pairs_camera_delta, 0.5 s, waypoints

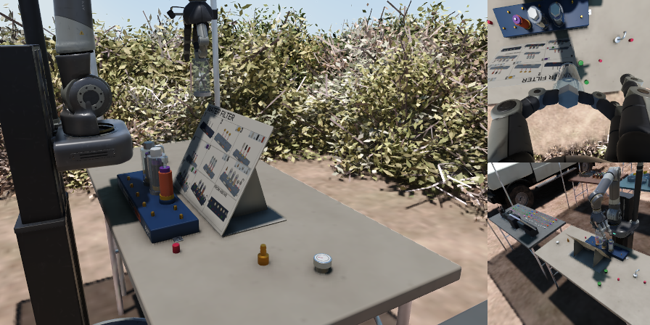R -148 -360 1318, 1 95 31, -30 -29 91, 25, tips 0 -26 157, 30 101 174, 0 23 159, -30 95 176. Base. Camera 518, -2 -95 -31

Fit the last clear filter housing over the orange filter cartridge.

position x=+0 y=+0 z=+0 rotation rx=+0.0 ry=+0.0 rz=+0.1 grip=-15 thumb thumb_x=+0 thumb_y=+17 thumb_z=-9 index index_x=+0 index_y=+0 index_z=+0 middle middle_x=+0 middle_y=-28 middle_z=-16 ring ring_x=+0 ring_y=+0 ring_z=+0 | base forward=-16 left=+0 turn_left=-2.9
